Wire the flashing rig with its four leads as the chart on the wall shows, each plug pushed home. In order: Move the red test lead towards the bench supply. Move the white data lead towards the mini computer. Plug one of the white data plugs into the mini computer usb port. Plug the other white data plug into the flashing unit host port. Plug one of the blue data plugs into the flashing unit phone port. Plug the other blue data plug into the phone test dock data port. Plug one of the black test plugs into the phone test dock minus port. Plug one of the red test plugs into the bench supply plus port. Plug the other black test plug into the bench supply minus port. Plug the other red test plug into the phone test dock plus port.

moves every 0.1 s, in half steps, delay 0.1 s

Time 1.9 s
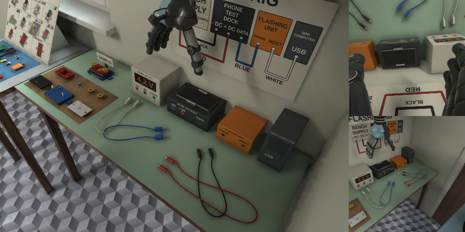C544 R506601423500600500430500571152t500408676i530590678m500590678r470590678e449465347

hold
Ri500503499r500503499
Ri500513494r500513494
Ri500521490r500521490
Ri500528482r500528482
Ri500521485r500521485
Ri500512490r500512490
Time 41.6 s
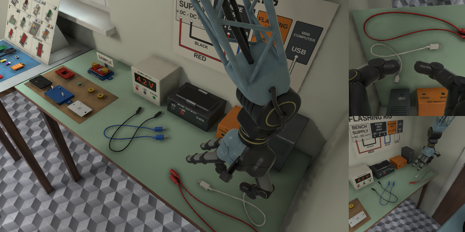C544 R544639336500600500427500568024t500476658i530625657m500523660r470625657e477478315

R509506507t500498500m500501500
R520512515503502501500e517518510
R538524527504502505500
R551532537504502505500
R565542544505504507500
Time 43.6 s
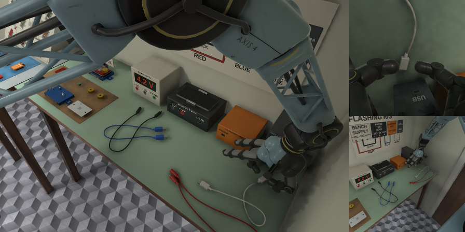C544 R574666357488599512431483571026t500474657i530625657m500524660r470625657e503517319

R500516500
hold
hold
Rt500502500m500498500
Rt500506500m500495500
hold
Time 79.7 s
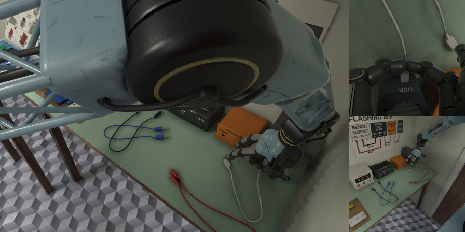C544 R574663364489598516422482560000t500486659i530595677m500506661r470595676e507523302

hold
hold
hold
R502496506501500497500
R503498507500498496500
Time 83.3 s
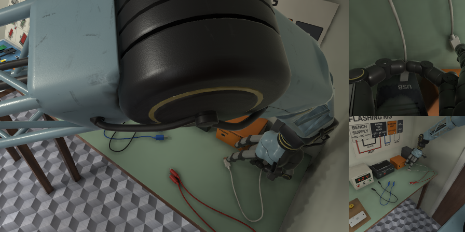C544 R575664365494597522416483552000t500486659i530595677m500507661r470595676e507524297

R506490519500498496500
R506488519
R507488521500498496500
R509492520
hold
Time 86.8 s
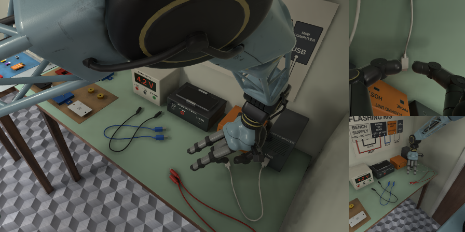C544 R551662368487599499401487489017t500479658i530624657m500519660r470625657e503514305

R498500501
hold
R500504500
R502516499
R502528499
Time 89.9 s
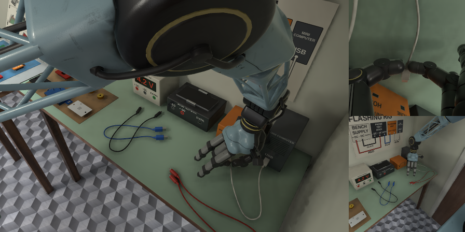C544 R551665368486599499402486489004t500484658i530598675m500511660r470597676e504517306

R502470506502536499500t500516491m500477485r500502499
R503466507504550498500t500516490i500499500r500499500
R504478509506562498500t500514492i500497501m500482488
R504494509506566498500t500511494m500485491r500498501
R502512510504564498500t500509495i500501500m500488493r500502499
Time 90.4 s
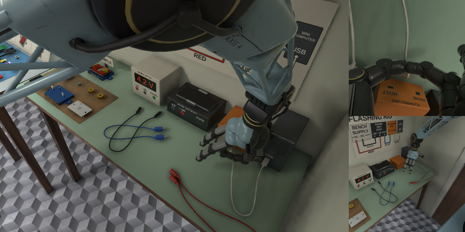C544 R551659370489599506405487529000t500488657i530597675m500506658r470596675e501510306

R505520511504556498500t500507496i500505498m500490495r500505498
R508524514502536499500t500505497i500508496m500493497r500507496
R512520517501516497500t500503499i500509495m500497499r500510495
R509510516i500511494r500511494
R504502505i500510494r500510494
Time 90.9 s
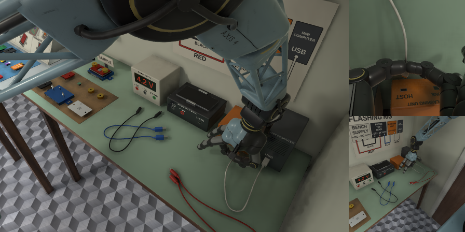C544 R554664374493599511421488559000t500488658i530605671m500507659r470605671e501510310

R502498499500500500500i500507495r500507495
Ri500503498r500503497
Ri500500499r500501499
Ri500499501r500499501
hold
R499500498i500499501
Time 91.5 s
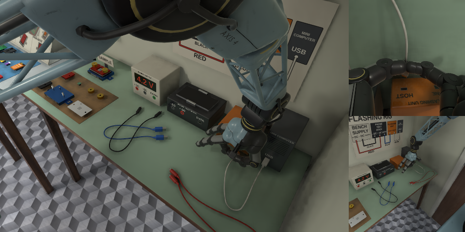C544 R554663374493599511421488560000t500488658i530613666m500507659r470613666e501511311

R493506494497494499500i500498501r500498501
R488514488496486500500i500497502r500497502
R482522484491478500500i500495503r500495503
R481524480491478500500i500495503r500495503
R481520482494484501500i500495503r500495503
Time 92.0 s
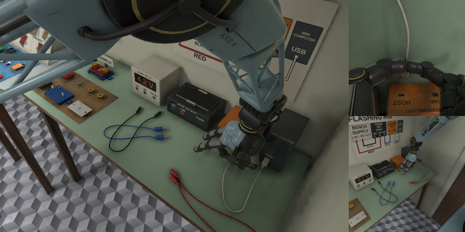C544 R552666372493599508416490553000t500488658i530610668m500507659r470610668e501511312

R487516484
R492510491t500500499i500503498m500500499r500503498
Rt500495500i500513491m500507501r500513491
R497504499t500492501i500518487m500511502r500518487
Rt500492501i500516488m500513503r500515488
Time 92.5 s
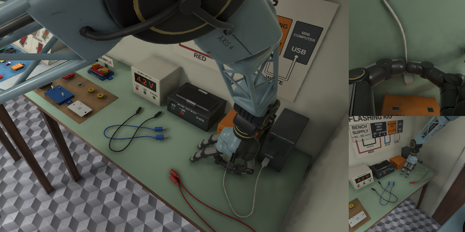C544 R549669368492600505412491547000t500487658i530609668m500507658r470609668e501512312

Rt500495500i500509493m500510502r500509493
Rt500497500m500504501
Rt500497500
Rt500499500m500499500
Rt500499500
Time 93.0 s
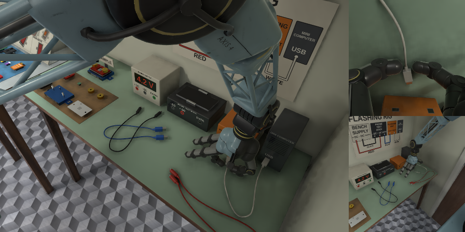C544 R549669368492600504412491547017t500480658i530625657m500519660r470625656e501512312

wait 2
R504500505501482502500
R507500510502468506500
R506500508502474506500
R502500504t500502500m500498500
Rt500505501m500495500
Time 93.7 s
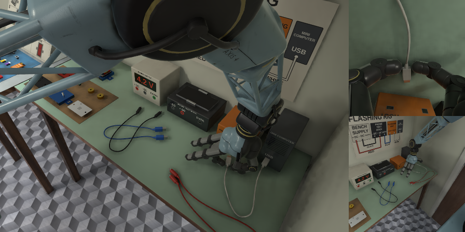C544 R550669370489599504406488533016t500479657i530625657m500519660r470625657e503515310

R500502500500500500500t500505500m500495500
Rt500504500m500495500
Rt500501500m500498500
Rt500500499i500499501m500497498r500499501
Rt500502498i500496504m500494496r500496504
Rt500503498i500491508m500493496r500491508
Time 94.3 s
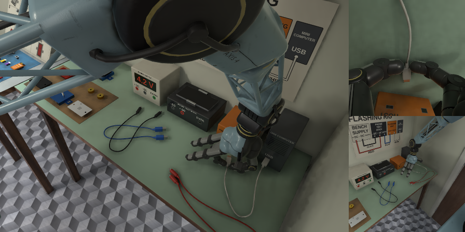C544 R550669370489599504406488532009t500483658i530625657m500515661r470625657e503516310

Ri500491508m500492496r500491508
R499494498i500492506r500492506
R499488498i500491506r500491506
R500478500t500504498i500494504r500494505
R499472503
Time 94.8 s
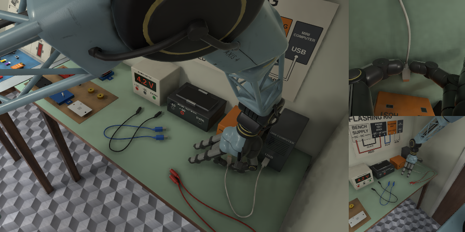C544 R550668370489599504406488532009t500482658i530611668m500514660r470611668e503515310

R501478502i500502499m500493497r500501499
R500490500r500499500
Rr500496502
Rr500495503
R500502500r500494503
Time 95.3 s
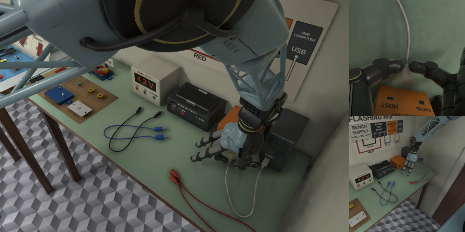C544 R550665370489599504406488532008t500482658i530606671m500514660r470607671e502512309

R500512500
R500524500
R498524501r500496502
R500518500t500503498m500495497
R500508500t500501499m500498499r500499500
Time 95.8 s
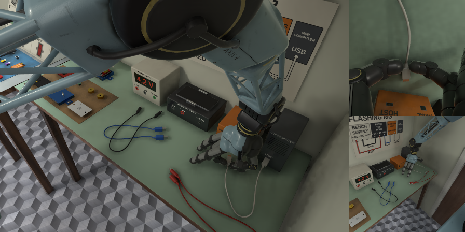C544 R550668370488599504406488532008t500482658i530607671m500514660r470600674e503515310

R500504500t500499500m500501500r500502499
hold
Rt500498500m500502500
hold
Rt500497500m500502500
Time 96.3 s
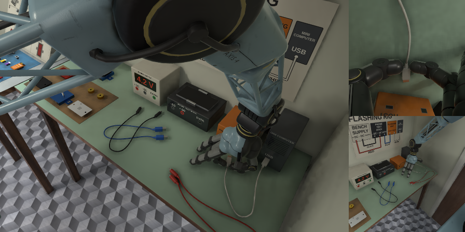C544 R550669370489599504406488532010t500482658i530608671m500515660r470600674e503516310

Rt500496501m500502500
hold
R498500496t500497501
R498502494
R498502494t500498501
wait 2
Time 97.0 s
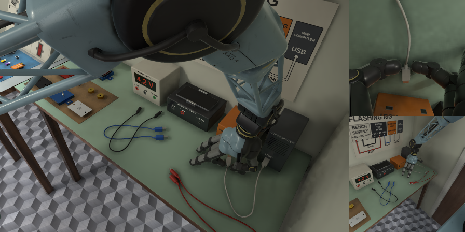C544 R549669369489599504406488532016t500478658i530607671m500517661r470600674e503515310

Rt500501501i500516487m500498500r500524483
Rt500505500i500517486m500494499
hold
Rt500505500m500495500
Rt500504500m500495500
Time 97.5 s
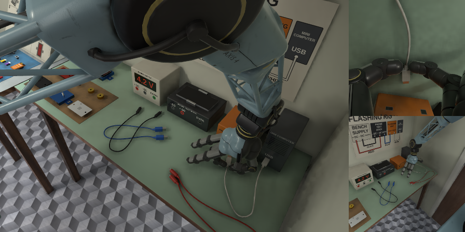C544 R549669369489599504406488532007t500482657i530618662m500512660r470623658e503515310

Rm500495500
Rt500503500
Rt500504500m500495500
Rt500501500m500495500
R500494500m500498499
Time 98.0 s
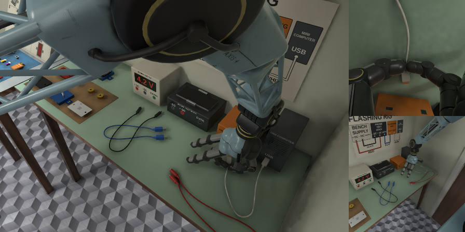C544 R549669369489599504406488532000t500486658i530619662m500508661r470624657e503515310

R500488500t500503499i500504497m500495497r500497503
R500478500t500504498i500499500m500494496r500493506
R500472500i500497503m500495497
R500478500t500503499m500496498r500492506
Ri500493505r500492506
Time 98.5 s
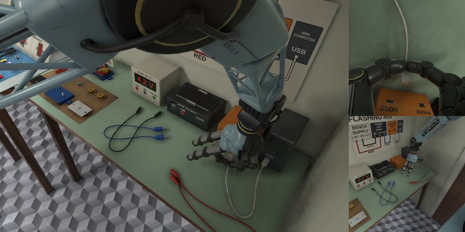C544 R549665369489599504406488532000t500486658i530618663m500507661r470618662e502512309

Ri500495503r500493505
Ri500497502r500494504
R501498502500502500500t500503498i500497502m500494497r500498501
R504498505502510499500t500505497i500496503m500491495r500497502
R508498508504520500500t500508495i500493505m500488492r500494504
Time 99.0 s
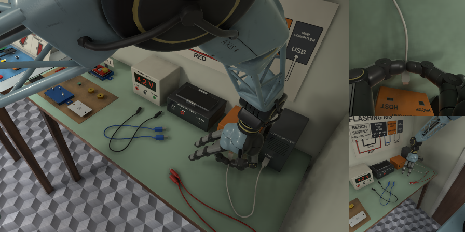C544 R549664369489599504406488533000t500486658i530613666m500507661r470610668e502512309

R512496512506536499500i500492505m500487491r500492505
R518496516506544499500t500509495m500486491r500492504
R519496520506536499500
R518500521504522498500t500510494i500498501m500485490r500497501
R513500514m500484490r500501500
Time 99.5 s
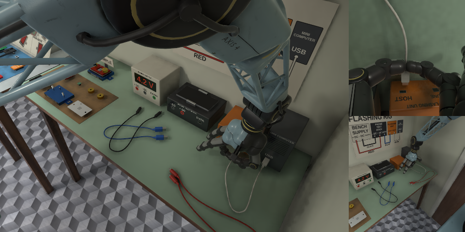C544 R553664373491599512420486558000t500486658i530604672m500507661r470601673e501511309

Rm500483489
Rt500511493
R499500498t500510494i500497501m500484490r500497501
Rt500508495i500496502m500487492r500496502
Ri500495502r500495502
R502498504495500498500i500495502r500496502
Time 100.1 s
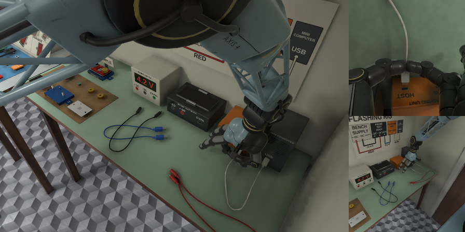C544 R555664375492599512421486560000t500486658i530600674m500507661r470599674e502512311

R505496507489500496500
R505496511486502493500t500509495i500497501m500486491r500498501
R507496510486502493500t500508495m500487492r500498501
R508496509t500509495m500486491
R508498509t500508495m500487492
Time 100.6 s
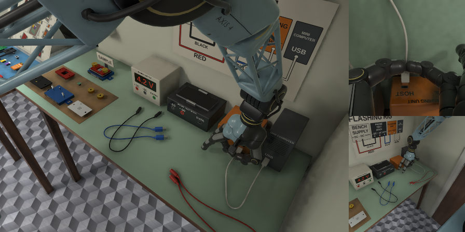C544 R556663376496600504421494562000t500486658i530595676m500507661r470596676e500510319

R506498504499498498500
R503496507501496497500t500509494m500485490
Rt500511494m500483489
R503496507t500512493m500481487
Rt500514492m500479485
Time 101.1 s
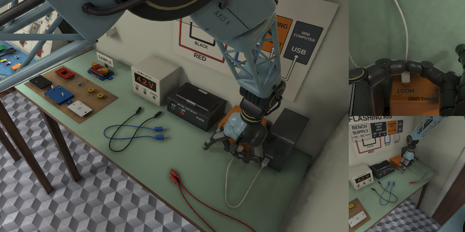C544 R557663376497600503420496560000t500486658i530595676m500507661r470595676e499510321

Rt500515490m500476482
R501496506t500516489m500475481
R499498503
R495498498
hold
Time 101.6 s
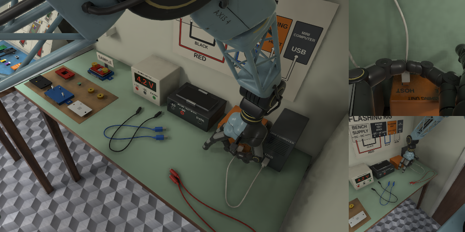C544 R557663376497600503420496560000t500487658i530595676m500507661r470595676e499510321

R497498497t500515490i500499501m500477483
Rt500511493i500497502m500482488r500497501
Rt500508495i500496502m500487492r500496501
Ri500498501r500498501
R501504497i500501500r500501500
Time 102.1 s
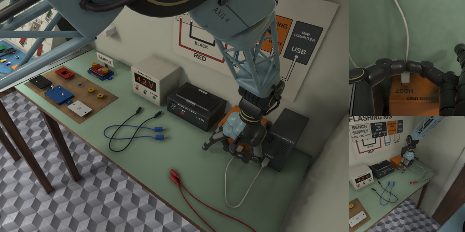C544 R556663376497600503420496560000t500487658i530593677m500507661r470592677e499509321

R503506497i500502499
R503504497
R502500499
R503498501
R503500503
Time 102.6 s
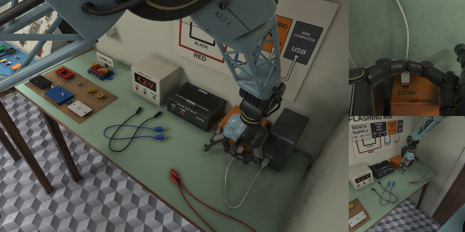C544 R556663376497600503420496560000t500487659i530594677m500507661r470594677e499510320

R502500506
hold
R502498504
hold
Rt500509495i500501500m500486491r500501499
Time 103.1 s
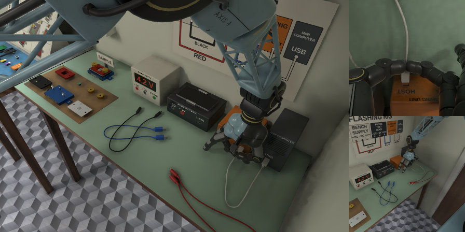C544 R557663376497600503420496560000t500487659i530594677m500507661r470594677e500510321

Rt500510494m500483489
Rt500513492m500480486
R498498501t500514491m500478484
Rt500515490m500476482
R500498504i500499500m500477483
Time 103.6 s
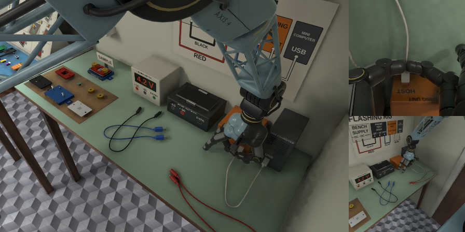C544 R557663376497600503420496560000t500487659i530595676m500507661r470594676e500510321

R501498506t500511493i500497501m500482488r500497501
R501496508t500509495i500497501m500486491
R501496508502498499500t500510494i500499500m500483489r500499501
R503496507t500512492i500501500m500481487r500501500
Rt500513491i500502499m500479485
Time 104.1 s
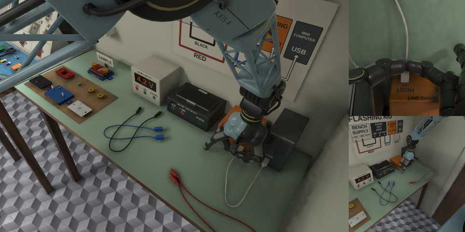C544 R557663377497600504420496560000t500487659i530592677m500507661r470593677e500510321

Rt500515490m500477483
Rt500516489m500475481
Rr500501500
R504496509503498497500
R504494514505496496500
R506492515507494495500
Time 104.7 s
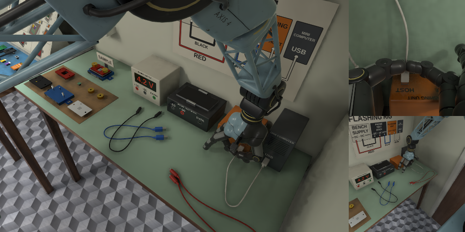C544 R557663377498600504420496560000t500487659i530594676m500507661r470594677e499510321

R507494517507492495500
R508494518507492495500
R510492522507492495500
R510492524507494495500
R509494520
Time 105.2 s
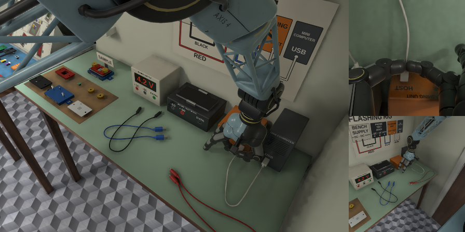C544 R558663378501600508417496556000t500486659i530594676m500507661r470594677e499509318

hold
hold
R506496513
R503496507
R501498502
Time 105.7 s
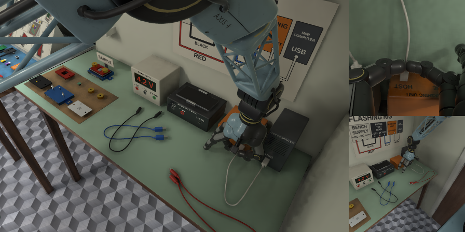C544 R558663378501600509417496555000t500486659i530594676m500507661r470594677e499509318

R499500498
R499500498
hold
hold
R499500498t500515490i500503499m500477483r500503498
Rt500507494i500514493m500490491r500514492
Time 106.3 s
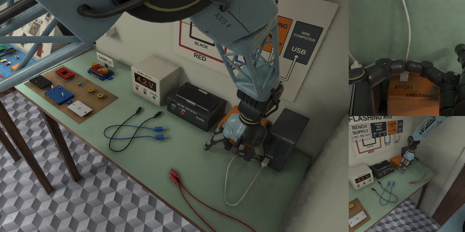C544 R558663378502600510416496554000t500486659i530594676m500507661r470594677e499509317

Rt500497499i500521488m500505497r500517491
R497498499t500494500i500526483m500511499r500522487
Rt500493500i500518488m500512500r500518487
Rt500494500i500511491
Rt500497499i500504496m500503500r500508493
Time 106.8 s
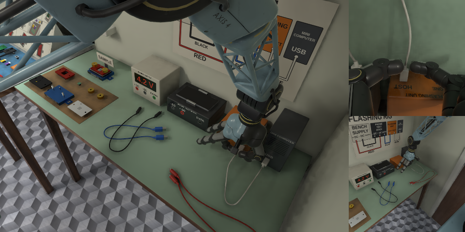C544 R557663378502599510416496554009t500483658i530620661m500515660r470617664e499509317

Ri500503497
R500494500i500503497m500499500
R499482498i500503497
R485472500501504502500t500500501i500503497
R461468506502512504500
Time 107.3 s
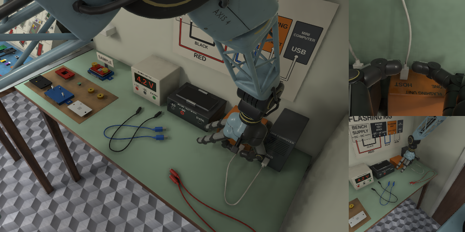C544 R557661378502599510416496554015t500480657i530620661m500518660r470625657e499508316

R435474517501524506500t500498500i500503497m500503500
R414488528501532506500t500498500
R403498533501538508500
R399502533502540510500i500503497
R401502532504540509500i500506494
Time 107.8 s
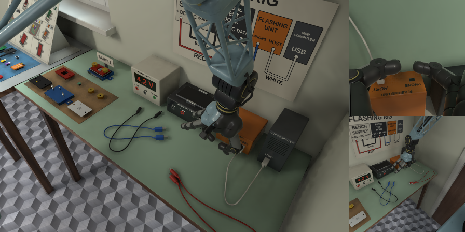C544 R538657384499599511433491574019t500478658i530618663m500520660r470625657e492497322

R400502535504538509500
R400502535503538507500
R400502535503538507500
R399500533506538508500
R399500533506538508500
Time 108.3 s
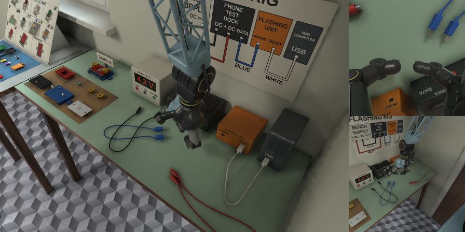C544 R512657392498599515463485592020t500478658i530619662m500521660r470625657e482489334

R406504530507536506500
R414510528507532506500
R439516520504522505500
R471524508502510504500
R493524503
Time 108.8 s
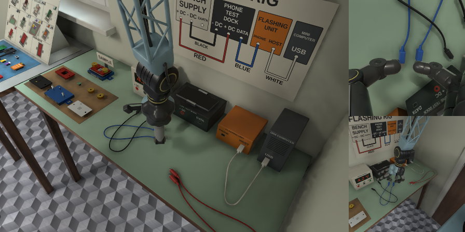C544 R492660399498598521490479597020t500478658i530619662m500521660r470625657e475485344

R502514499500500500500
hold
hold
hold
R499512498500504500500
